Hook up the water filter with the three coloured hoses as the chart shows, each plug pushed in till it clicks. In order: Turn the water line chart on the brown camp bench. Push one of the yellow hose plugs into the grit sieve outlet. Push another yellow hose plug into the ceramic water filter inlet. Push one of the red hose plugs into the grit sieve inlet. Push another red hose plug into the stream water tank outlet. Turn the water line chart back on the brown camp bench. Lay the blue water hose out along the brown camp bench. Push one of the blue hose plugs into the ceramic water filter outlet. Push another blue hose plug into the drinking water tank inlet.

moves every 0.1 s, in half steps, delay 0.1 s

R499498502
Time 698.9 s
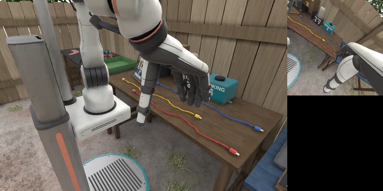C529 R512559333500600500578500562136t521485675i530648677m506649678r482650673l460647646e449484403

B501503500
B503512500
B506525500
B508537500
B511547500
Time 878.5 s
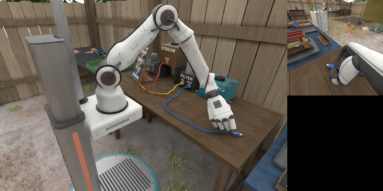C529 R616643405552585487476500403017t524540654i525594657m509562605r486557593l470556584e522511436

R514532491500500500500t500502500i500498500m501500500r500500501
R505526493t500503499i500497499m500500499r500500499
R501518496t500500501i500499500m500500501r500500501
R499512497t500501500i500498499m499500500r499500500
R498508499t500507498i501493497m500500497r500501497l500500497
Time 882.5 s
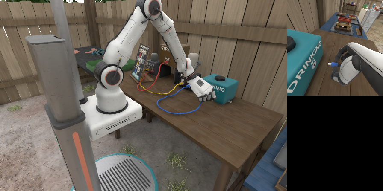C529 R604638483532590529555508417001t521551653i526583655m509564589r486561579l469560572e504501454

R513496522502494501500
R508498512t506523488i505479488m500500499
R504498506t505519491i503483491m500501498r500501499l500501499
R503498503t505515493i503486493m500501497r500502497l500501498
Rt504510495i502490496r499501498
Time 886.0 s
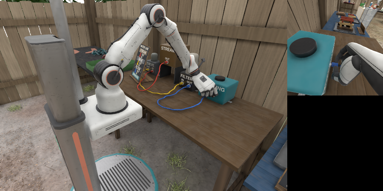C529 R614637494534590526546508412000t520552653i527583656m509564589r485562579l468560572e509509462

R514496518
R515494517
R513494516
R507494509501496498500
R503498503501490498500
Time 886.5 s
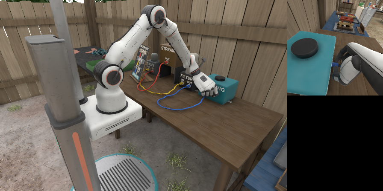C529 R615638494534590527546509412000t519552653i527583656m509564589r485562579l468560572e510509462

R501498503500490500500
R501498503
hold
R500498504500498500500
hold
hold
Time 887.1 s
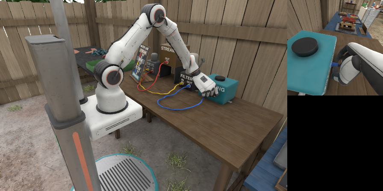C529 R615638494533590528550509414001t521552654i527583655m509564589r485562579l468560572e509508461

R499496502
R496496499
R495496496
R495496496501500498500
hold
hold
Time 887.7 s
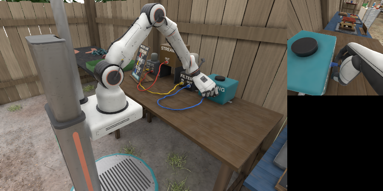C529 R614638494534590528550509414001t521551654i527583656m509564589r485562579l468560572e509508461

hold
R496496499t503514494i501487494
Rt499500500i500499500l500500501
R498494499t500499500i500501500l500500501
Rt501499499l501500500
R497492497t500499499i500501499l500500499
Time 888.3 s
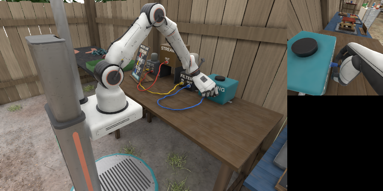C529 R614637494534590528550509414004t521549655i526585657m509564589r485562579l468560572e509508460

R494486493t500498499i500502499
R491476490t501492500i499508500m500499506r500497504l501497503
R488466487t502492500m500499508r500498504l501498504
R482450480t502494501i498505501m500500508r500497509l501498505
R474440473499500502500t502499500i499500500m500500508r500499506l502497506
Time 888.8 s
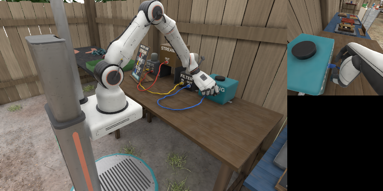C529 R612631492534590529550508414015t523541654i525593656m509563596r485559583l468558575e504502457

R464428467t501495500i499505500m500499507l502497505
R455424461t500494500i499506500m500499505r500500503l501498504
R445424455m500500503r500500503
R439432453r500500503l501500502
R435438451m500500501r500500503l501501502
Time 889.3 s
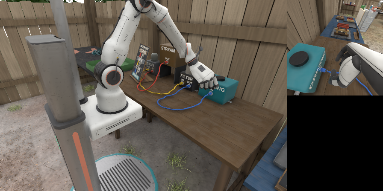C529 R601612482534590529550509414025t523535654i524599657m509562605r486558591l470554582e487489445

R433442451r500499502
R437446452l500501501
R446452458l500501501
R458464469
R472476478
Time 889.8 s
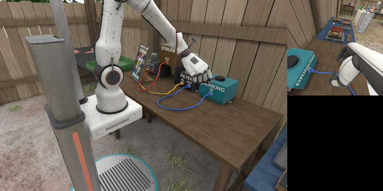C529 R585598470534589529550509414025t523534654i524599657m509562606r486557593l470555584e468482433

R484486487
R492494493
hold
hold
hold
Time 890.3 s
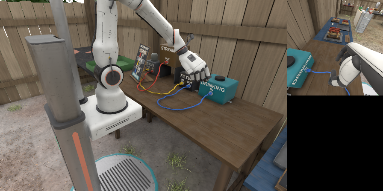C529 R582595467533590528550509414025t523534654i524599657m509562606r486557593l470556585e465481431

hold
hold
R501500498
hold
hold
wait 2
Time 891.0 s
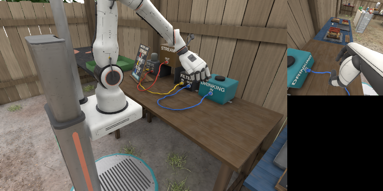C529 R582595467533590528550509414025t523534654i524599657m509562606r486557593l470556585e465481431

hold
hold
hold
hold
hold
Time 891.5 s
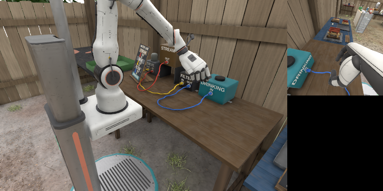C529 R582595467533590528550509414025t523534654i524599657m509562606r486557593l470556585e465481431

done
